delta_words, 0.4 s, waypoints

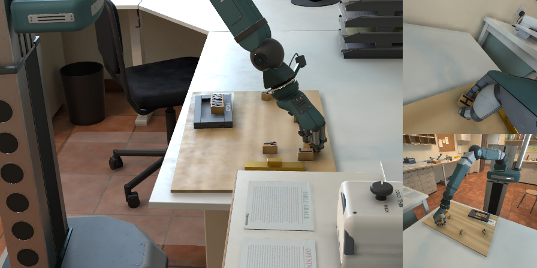R 227 701 1400, 14 94 31, 54 20 -82, 14, tips 15 26 125, 15 67 125, 6 43 74. Base. Camera 732, -2 43 90, 100 4 0

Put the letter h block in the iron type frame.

R right 0 close 6t500504500i500495500m500500500 B500500500
